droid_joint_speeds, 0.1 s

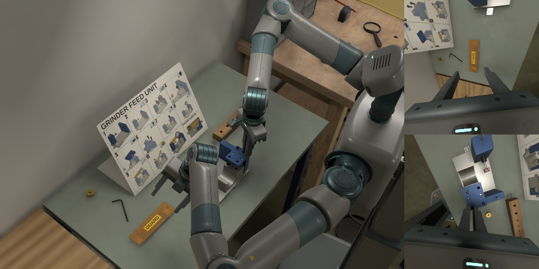R joints 107 7 -102 119 -80 73 57, 411 60 125, 0 0 -100, 79 -61 0, 8. L joints 92 73 -80 131 -105 94 -33, 527 410 188, 37 14 -92, -93 1 -37, 77. Torso joints 726. Camera 72 1131 1487, 28 -59 -76, -88 -48 4

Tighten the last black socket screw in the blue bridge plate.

[0.00, 0.00, 0.00, 0.00, 0.00, 0.00, 0.00, 1.00, 0.00, 0.00, 0.00, 0.00, 0.00, 0.00, 0.00, 0.40, 0.000]
